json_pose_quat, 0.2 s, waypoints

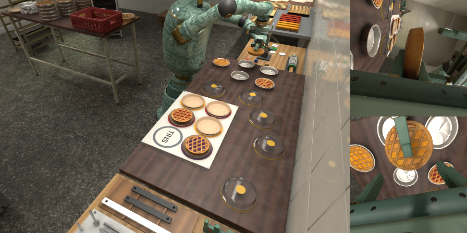R 508 -7 200, 0 1 -100, 100 2 0, 110. L 512 25 139, 1 -100 0, 0 0 100, 18. Base. Camera 662 -1465 790, -33 67 -66, 89 45 0
{"right": {"position": [0.508, -0.007, 0.200], "rotation": [0.004, -0.700, -0.714, -0.005], "gripper": 0.110}, "left": {"position": [0.512, 0.025, 0.139], "rotation": [0.706, 0.708, 0.003, 0.002], "gripper": 0.018}, "base": [0.000, 0.000, 0.000]}

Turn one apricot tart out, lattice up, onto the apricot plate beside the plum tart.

{"right": {"position": [0.512, -0.010, 0.168], "rotation": [0.009, -0.700, -0.714, -0.010]}, "left": {"rotation": [0.704, 0.710, 0.004, 0.001], "gripper": 0.017}, "base": [0.001, 0.000, 0.000]}
